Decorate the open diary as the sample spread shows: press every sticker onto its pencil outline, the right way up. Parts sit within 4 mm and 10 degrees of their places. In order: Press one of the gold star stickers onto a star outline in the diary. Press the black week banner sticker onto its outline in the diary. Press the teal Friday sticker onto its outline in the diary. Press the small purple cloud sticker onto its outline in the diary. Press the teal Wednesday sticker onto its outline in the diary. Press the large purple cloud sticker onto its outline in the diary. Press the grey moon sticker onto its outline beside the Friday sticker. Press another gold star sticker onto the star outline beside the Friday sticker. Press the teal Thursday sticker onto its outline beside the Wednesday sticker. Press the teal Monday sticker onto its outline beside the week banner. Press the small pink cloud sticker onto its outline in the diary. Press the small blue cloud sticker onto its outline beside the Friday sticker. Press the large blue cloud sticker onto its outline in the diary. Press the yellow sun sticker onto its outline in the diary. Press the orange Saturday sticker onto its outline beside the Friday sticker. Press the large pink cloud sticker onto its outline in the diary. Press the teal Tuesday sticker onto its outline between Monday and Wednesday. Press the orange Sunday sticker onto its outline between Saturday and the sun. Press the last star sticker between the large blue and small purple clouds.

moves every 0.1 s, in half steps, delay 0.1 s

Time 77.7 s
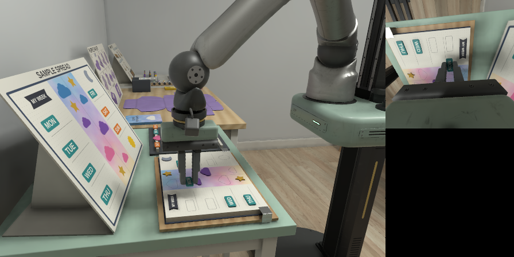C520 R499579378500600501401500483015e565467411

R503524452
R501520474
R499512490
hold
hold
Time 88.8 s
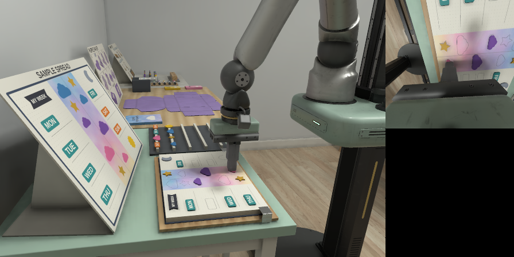C520 R526585408500600500401500484000e572450421

hold
R500496500
R496484504500500500526
R482474520
R466472539
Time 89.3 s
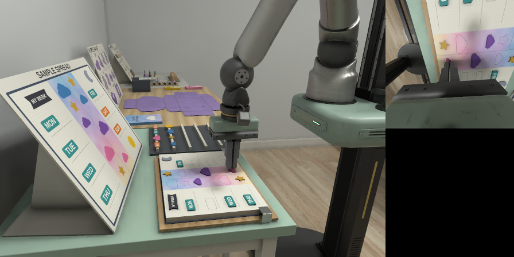C520 R525583408500600500401500483018e573449421

R448478555
R437488566
R434496571
R434498569
R434500569
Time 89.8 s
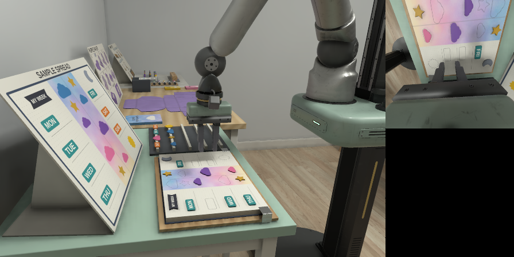C520 R509579425500600500401500484026e565448430

R434500571
R434500571
R436500570
R443506560e463522522
R455514548
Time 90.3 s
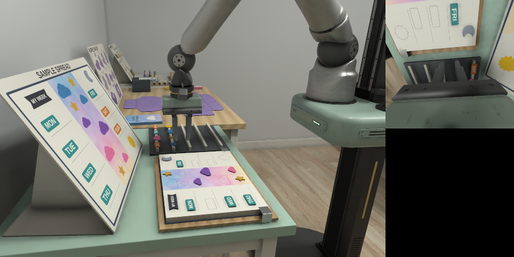C520 R491579444500600500401500484026e552452439

R471518529
R486518519
R495512508
hold
hold
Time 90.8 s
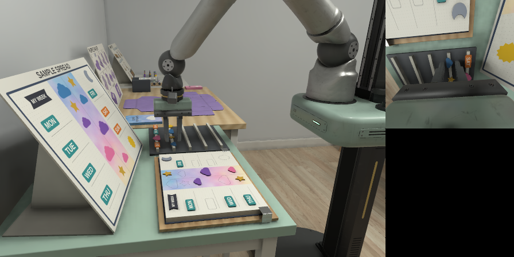C520 R485583451500600500401500484026e546457442

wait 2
R500508500
R500518500
R498516500
R498508500
R500504500
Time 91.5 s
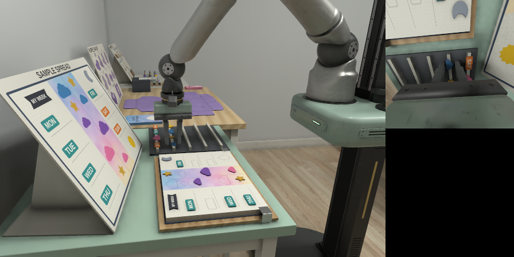C520 R485586450500600500401500484026e545459442

hold
hold
R500500500500500500486
hold
hold
